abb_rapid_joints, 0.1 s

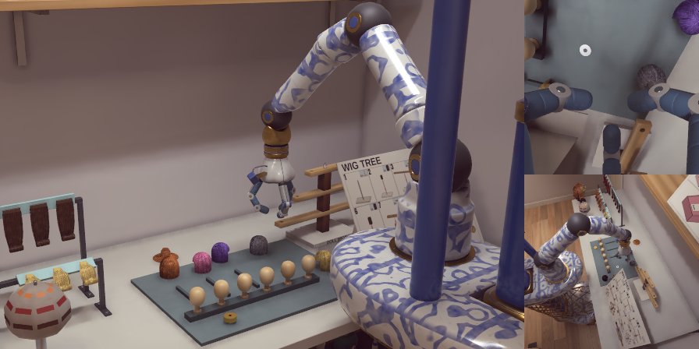R joints 12 42 19 100 -20 42 31, 539 16 141, -1 -1 -100, 97 -23 -1, 36, tips 0 -28 133, 21 13 133, -22 13 133. Torso joints 588. Base. Camera -736 963 747, 78 -55 -30, -58 -82 1
MoveAbsJ [12.1,42.4,19.1,99.8,-20.1,41.7,31.2], vmax, fine, tool0;
g_MoveTo 35.8;
Set_thumb [0.0,-28.0,133.0];
Set_index [21.2,12.5,132.5];
Set_middle [-21.6,12.7,132.6];
Set_torso [588.3];
Set_base [0.0,0.0,0.0];

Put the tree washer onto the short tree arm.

MoveAbsJ [9.9,44.0,16.6,104.3,-21.0,35.3,35.1], vmax, fine, tool0;
g_MoveTo 32.9;
Set_thumb [0.0,-27.0,134.0];
Set_index [21.2,11.5,132.5];
Set_middle [-20.3,12.0,132.2];
Set_base [-0.2,0.0,0.0];
